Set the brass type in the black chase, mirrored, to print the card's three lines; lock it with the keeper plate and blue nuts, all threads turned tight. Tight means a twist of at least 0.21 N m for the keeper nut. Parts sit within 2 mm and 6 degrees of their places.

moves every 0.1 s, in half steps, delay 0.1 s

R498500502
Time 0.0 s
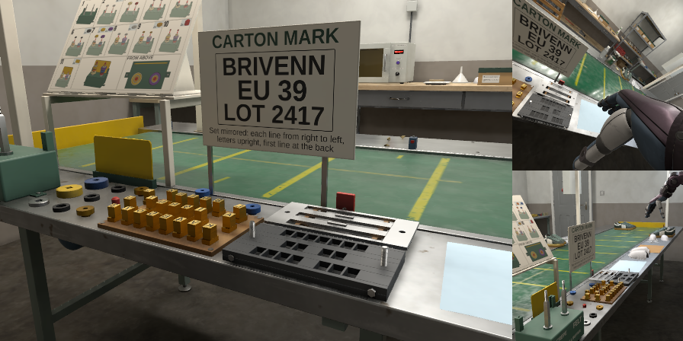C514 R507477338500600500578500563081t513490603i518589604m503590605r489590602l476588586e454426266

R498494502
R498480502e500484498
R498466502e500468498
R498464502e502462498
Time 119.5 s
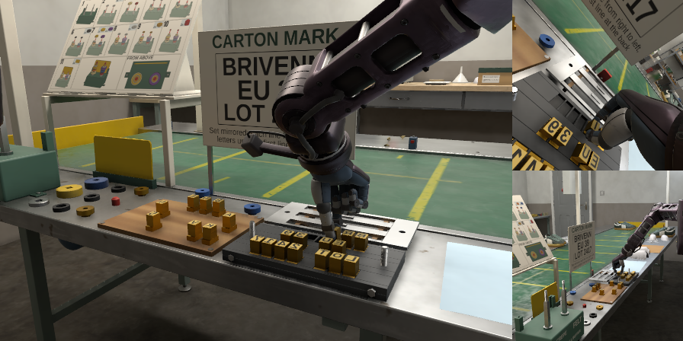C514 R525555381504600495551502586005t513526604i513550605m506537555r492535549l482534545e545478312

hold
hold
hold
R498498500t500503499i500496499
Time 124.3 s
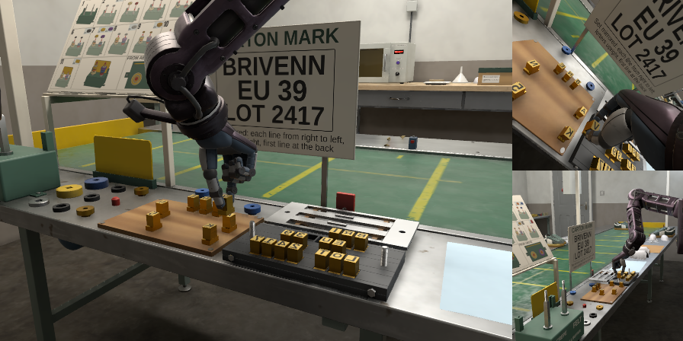C514 R490544388506599491550505586005t513526604i513550605m506537555r492534550l482533545e523454355

R602500487484500488500e560522420
R598502487484500488500e548524429
R582508488486500490500e535526443
R558514492490500492500e523528463
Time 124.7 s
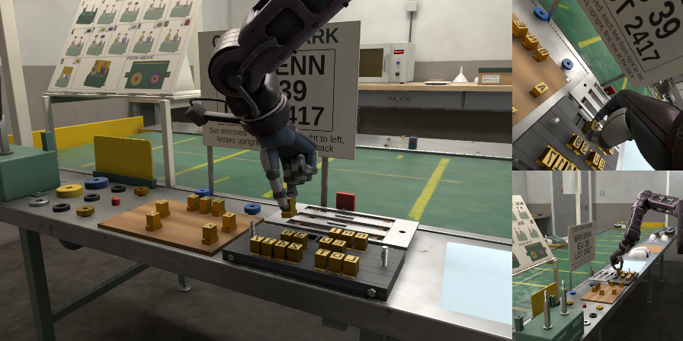C514 R514545385515597479551511585005t513526604i513550605m506537555r491535549l482534544e537458337

R530512495494500496500e510520482
Re504508492
hold
hold
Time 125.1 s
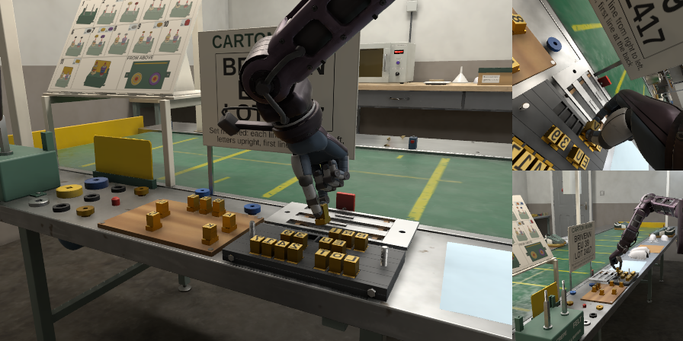C514 R521547384517595475551513585005t513526604i513550605m506537555r491535549l482534544e538461335

hold
R498516500498500496500
R498532502498502496500
R496532502498502496500
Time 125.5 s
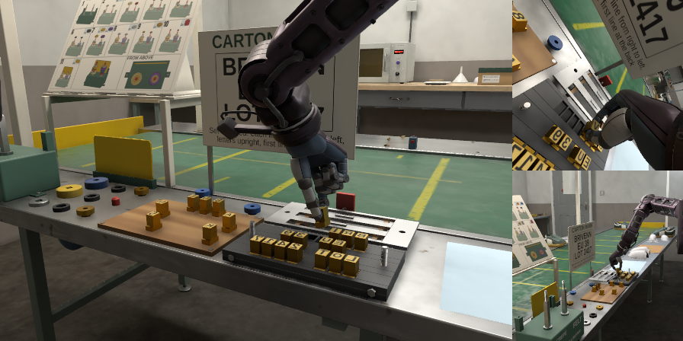C514 R520550384519595474552513585005t513526604i513550605m506537555r491535549l482534544e538463336

R496520502
R496508502
R496502504502500502500
R500502500514500510500e519522460
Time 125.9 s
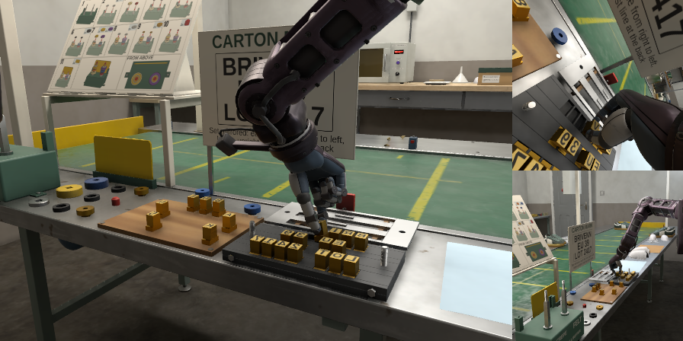C514 R520553385519595474552513584005t513526604i513550605m506537555r491535549l482534544e537465338

R504506492526500519500e536546417
R506508486533500523500
R506508486531500521500e525556403
R502504492520500513500e516540428
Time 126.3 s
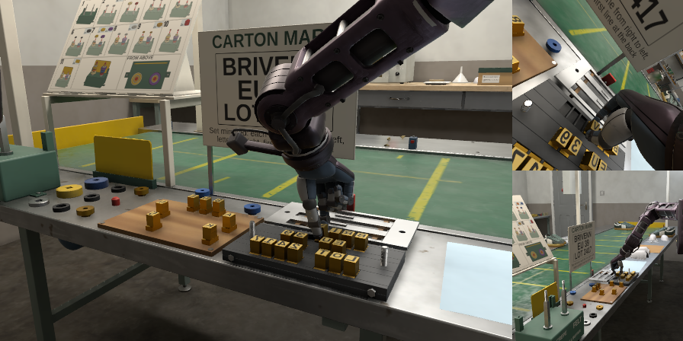C514 R521555383505600493551503586005t513526604i513550605m506537555r491535549l482534544e543475321

Re505520468
hold
R498500500502500500500
hold
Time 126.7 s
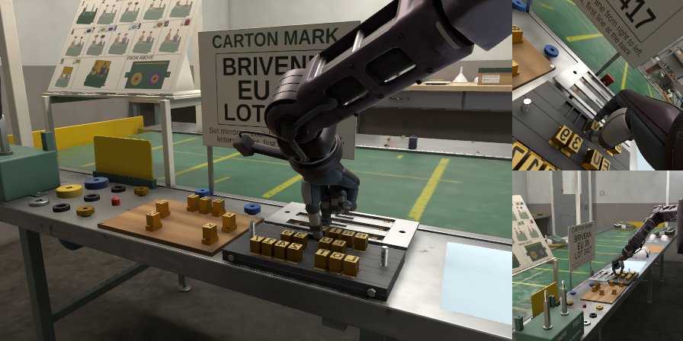C514 R521555383503600497551501586005t513526604i513550605m506537555r491535549l482534544e544477317

hold
hold
Rt500504499i500497499
R498498502t500499500i500499500
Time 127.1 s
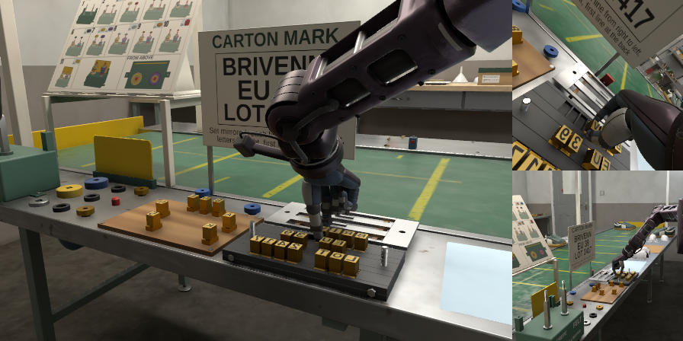C514 R521555383503600497551501586005t513526604i513550605m506537555r491535549l482534544e544477317

R498496502t500498500i500502500
R498494500t500496500i500504500
R498486500t500493500i500509500m500500502r500500501l500500501
R498476500t500494500r500498503l500499503
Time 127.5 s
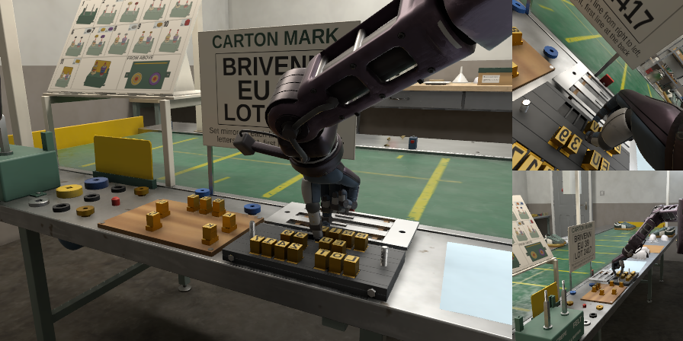C514 R521554383503600497551501586010t513523604i513553605m506537555r491535549l482534544e544477317

R498470500t500497500
R494468502m499500505r501498503
R478476513r500500502l500500501
R459486531m500500504r500500502l500500501
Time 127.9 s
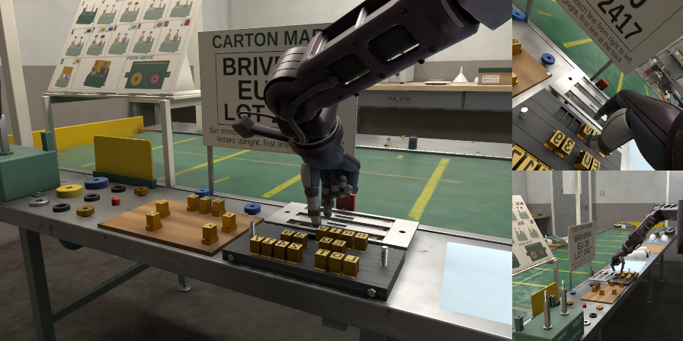C514 R520548384503600498551501586017t513518604i513560605m505536560r492533553l482533547e544474316

R439496548m500500502l500500501e484500576
R424498558r500500502l501500501e474504593
R418498562500498500500l501500501e465504597
R416500562500498502500l501500501
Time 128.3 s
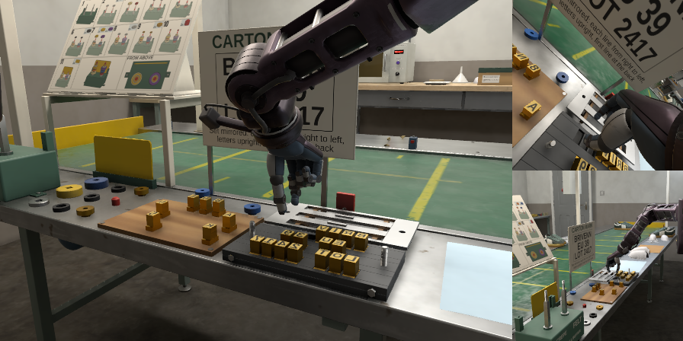C514 R506547395503600497550501586017t513519604i513560605m505536562r492533555l482533548e539475334

R418500562r500501501l500500502e450498595
R416498562e442488595
R418498562502500500500e432474594
R416500562e426480588
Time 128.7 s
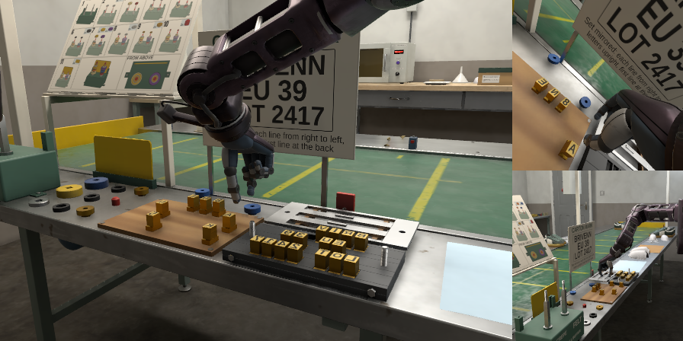C514 R489548408502600497550501586017t513519604i513560605m505536562r492534556l482533550e527473354

R418500562e422480578
R420500560e426490564
R433506550e437504550
R449516535502500502500
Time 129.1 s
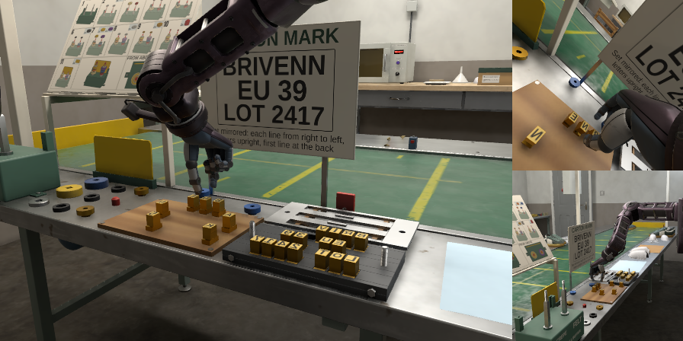C514 R474548420502600498550501586017t513519604i513560605m505536562r492534556l482533550e511471368

R474512517
hold
R498500500
hold
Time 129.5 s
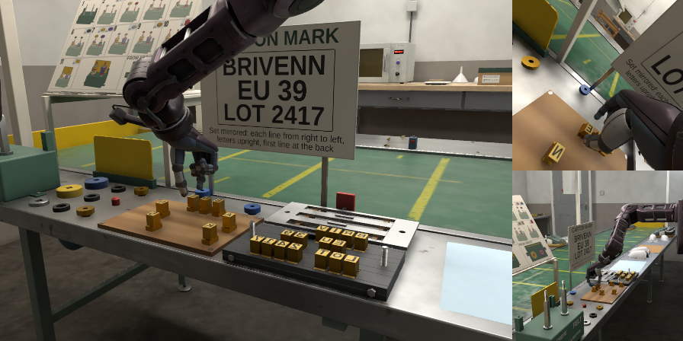C514 R470550422501600498550501586017t513519604i513560605m505536562r492534556l482533550e509473370

hold
R498518498t500505500i500495500
R498534498
R498530498t500505500i500495500
Rt500504500i500494500
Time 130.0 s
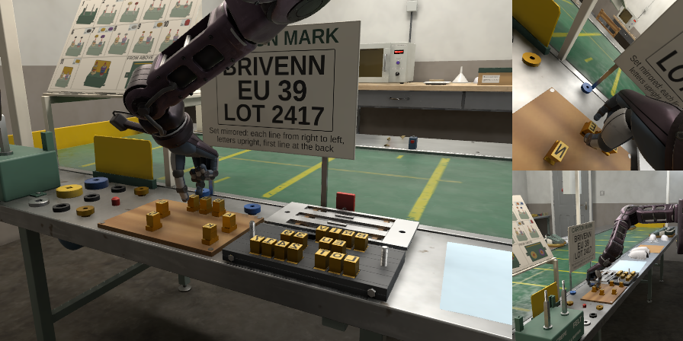C514 R470554422501600498550501586011t513522605i513556606m505536562r492534556l482533550e508477370

Rt500504500i500494500
Rt500504500i500494500
Rt500504500i501494500
Rt500503499i500496499
